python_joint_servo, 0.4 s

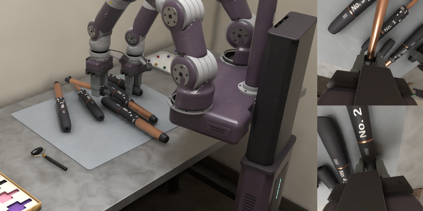R joints -9 29 51 75 0 25 21, 442 -132 869, -1 0 -100, -21 -98 0, 34. L joints -14 22 39 84 0 36 15, 446 90 958, -2 0 -100, 2 -100 0, 34. Torso joints 768. Base. Camera -467 1422 1814, 40 -78 -49, -87 -49 7
right.servo_j([-0.148, 0.512, 0.883, 1.308, -0.004, 0.444, 0.367])
right.gripper.move(0.034)
left.servo_j([-0.252, 0.392, 0.674, 1.466, 0.001, 0.625, 0.270])
left.gripper.move(0.034)
torso.move(0.768)
base.move(0.000, 0.000, 0.000)

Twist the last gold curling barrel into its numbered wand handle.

right.servo_j([-0.148, 0.490, 0.878, 1.322, -0.002, 0.458, 0.366])
right.gripper.move(0.024)
left.servo_j([-0.249, 0.385, 0.676, 1.473, -0.012, 0.622, 0.313])
left.gripper.move(0.024)
